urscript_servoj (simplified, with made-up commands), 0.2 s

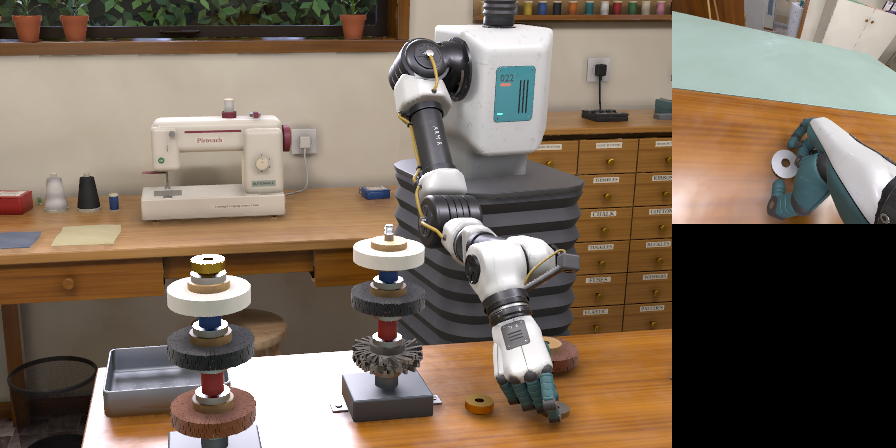R joints 38 5 63 6 -55 34, 675 -260 -1, 20 35 -91, 88 -48 0, 30, tips 16 16 107, 16 78 107, 7 44 67, -10 42 59, -22 40 53. Torso joints 358. Base. Camera 1610 -899 551, -92 31 -25, 32 95 0
servoj([0.6576, 0.0918, 1.0916, 0.0999, -0.9670, 0.5958])
rq_move(175)
set_thumb([0.016, 0.016, 0.107])
set_index([0.016, 0.078, 0.107])
set_middle([0.007, 0.044, 0.067])
set_ring([-0.010, 0.042, 0.059])
set_little([-0.022, 0.040, 0.053])
set_torso([0.358])
set_base([0.000, 0.000, 0.0000])

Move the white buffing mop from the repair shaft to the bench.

servoj([0.6592, 0.0912, 1.0955, 0.0989, -0.9727, 0.5966])
rq_move(174)
set_thumb([0.015, 0.016, 0.107])
set_index([0.016, 0.079, 0.107])
set_middle([0.007, 0.044, 0.073])
set_ring([-0.010, 0.040, 0.064])
set_little([-0.022, 0.039, 0.056])
set_base([0.000, 0.000, 0.0002])
